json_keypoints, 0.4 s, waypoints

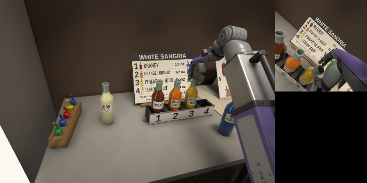R 629 126 206, 0 0 -100, 91 42 0, 43, tips 15 19 122, 23 77 123, 6 78 122, -8 29 71, -17 31 62. Base. Camera -30 328 466, 88 9 -46, 11 -99 3
{"arm": {"points": [629.0, 126.2, 325.8, 600.6, 113.3, 205.7, 657.7, 139.4, 205.9], "thumb": [14.6, 19.4, 121.6], "index": [23.5, 76.7, 122.7], "middle": [6.0, 77.6, 122.1], "ring": [-8.0, 29.2, 70.7], "little": [-17.2, 30.6, 61.5]}, "base": [0.0, 0.0, 0.000]}

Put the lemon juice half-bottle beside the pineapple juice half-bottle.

{"arm": {"points": [629.0, 126.2, 355.8, 597.1, 111.7, 235.7, 661.1, 140.9, 235.8], "thumb": [14.6, 14.7, 121.6], "index": [23.8, 79.9, 122.6], "middle": [6.0, 79.7, 122.2], "ring": [-8.4, 31.1, 77.5], "little": [-17.9, 32.5, 69.6]}, "base": [0.1, 0.0, 0.000]}
